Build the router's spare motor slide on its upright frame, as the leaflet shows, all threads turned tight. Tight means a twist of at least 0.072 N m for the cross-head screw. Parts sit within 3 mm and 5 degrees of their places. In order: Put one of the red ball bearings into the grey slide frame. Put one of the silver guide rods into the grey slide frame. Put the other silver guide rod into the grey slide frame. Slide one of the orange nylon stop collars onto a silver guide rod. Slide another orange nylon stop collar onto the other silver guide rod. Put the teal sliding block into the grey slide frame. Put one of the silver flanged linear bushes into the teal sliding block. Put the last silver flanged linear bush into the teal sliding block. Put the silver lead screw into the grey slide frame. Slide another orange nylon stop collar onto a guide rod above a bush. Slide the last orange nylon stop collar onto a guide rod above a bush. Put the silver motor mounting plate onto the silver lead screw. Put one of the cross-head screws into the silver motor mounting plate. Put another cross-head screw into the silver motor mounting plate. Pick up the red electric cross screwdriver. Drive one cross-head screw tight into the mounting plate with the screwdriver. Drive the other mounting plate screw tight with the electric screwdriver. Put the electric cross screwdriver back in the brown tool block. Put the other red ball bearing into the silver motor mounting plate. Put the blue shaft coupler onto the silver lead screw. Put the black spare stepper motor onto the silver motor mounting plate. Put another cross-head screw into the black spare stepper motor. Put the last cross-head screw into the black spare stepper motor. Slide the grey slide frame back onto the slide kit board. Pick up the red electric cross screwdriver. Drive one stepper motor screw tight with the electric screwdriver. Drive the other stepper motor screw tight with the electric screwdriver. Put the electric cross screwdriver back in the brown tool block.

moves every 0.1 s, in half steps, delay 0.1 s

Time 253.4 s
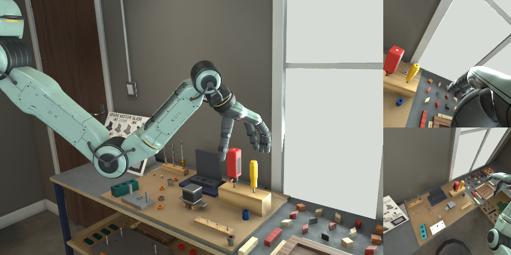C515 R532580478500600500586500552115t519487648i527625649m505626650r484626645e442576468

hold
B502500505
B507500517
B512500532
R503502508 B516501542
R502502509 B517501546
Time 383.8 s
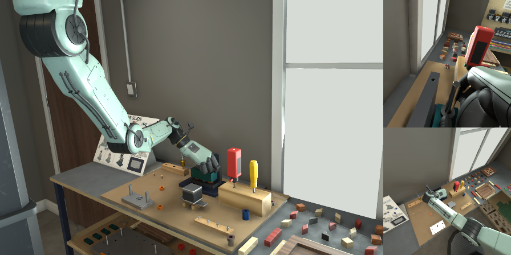C515 R513637577531591525565499424009t523536628i524575630m508555576r487552567e442573504

Rt500499500i500501500
hold
Rt499498500i500501499
hold
Rt500495501i500503500
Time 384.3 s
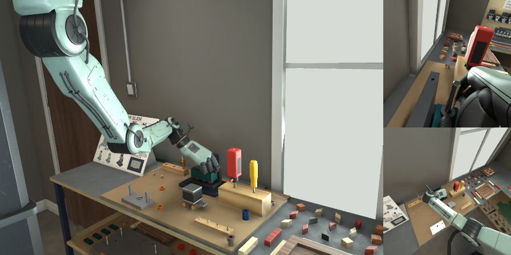C515 R513637577531591525565499424012t523535628i524577630m508555576r487552567e442573504

Rt500495501i500503500
Ri500502500
hold
Rt499498501
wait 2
R500496500
R499490498
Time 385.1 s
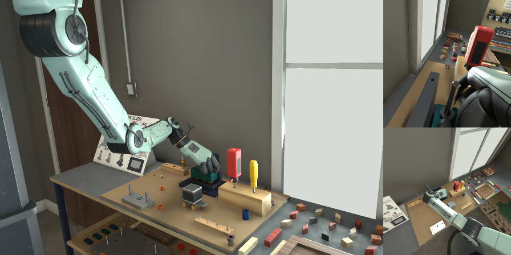C515 R513637577531591525565499424017t523530629i524580630m508555576r487552567e442573504

R490478487t499501500m500499503r500499502
R480468470500502500500t500502499i500501500m500498508r500497507
R485474451m500498509r500497508
R494484439500504500500t500501500m500499508r500498508
R498492448i499500500m500500505
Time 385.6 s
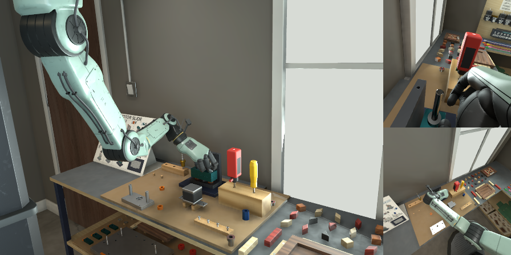C515 R510631571531592525564499423016t523531628i524580630m508552583r487549574e439578497

R502496466m500500504r500500503
R502498483r500500502
hold
hold
hold
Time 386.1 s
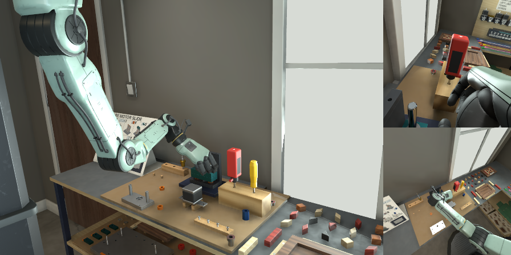C515 R510630563532592525563499422015t523532629i523580630m508552589r487548580e438582490

R506496458500502500500t500497500i500504500
R513492415500504500500
R514490396500506500500
R514490396498506501500
R515492401498506501500
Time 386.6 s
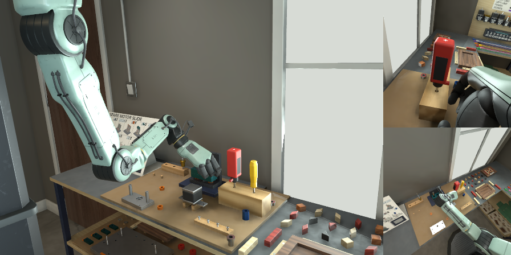C515 R512628545532592524561499421020t523529629i523584630m508552589r487548580e435588475

R516496402498506501500
R516504402
R515512401500504500500
R513522402500506500500
R514530406497506500500
